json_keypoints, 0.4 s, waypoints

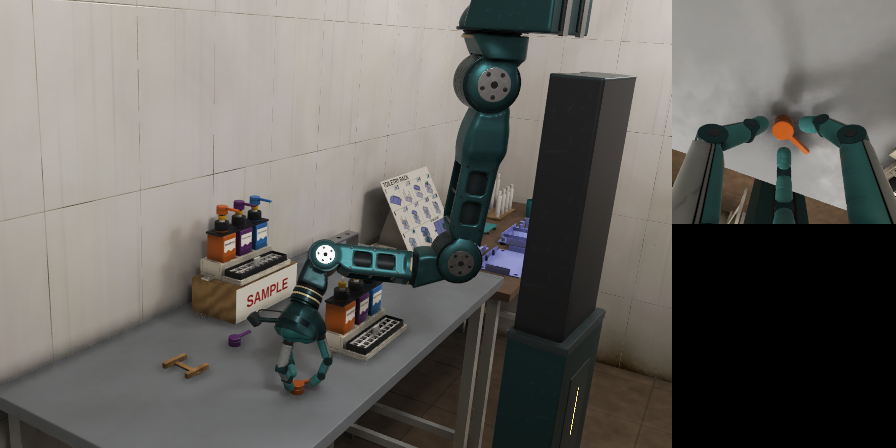R 293 250 31, -1 0 -100, 7 -100 0, 42, tips 0 -29 153, 25 15 152, -25 14 153. Base. Camera -455 1214 702, 55 -79 -28, -81 -59 6
{"arm": {"points": [293.5, 250.6, 151.4, 290.4, 281.1, 31.4, 294.9, 219.5, 31.5], "thumb": [0.0, -29.5, 152.5], "index": [25.2, 14.6, 152.4], "middle": [-25.1, 14.5, 152.9]}, "base": [0.0, 0.0, 0.000]}

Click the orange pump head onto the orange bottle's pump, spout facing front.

{"arm": {"points": [293.5, 250.4, 139.6, 290.8, 279.6, 19.6, 295.3, 221.3, 19.6], "thumb": [0.0, -26.5, 152.5], "index": [23.2, 13.6, 152.4], "middle": [-22.1, 12.5, 152.9]}, "base": [-0.2, 0.0, 0.000]}
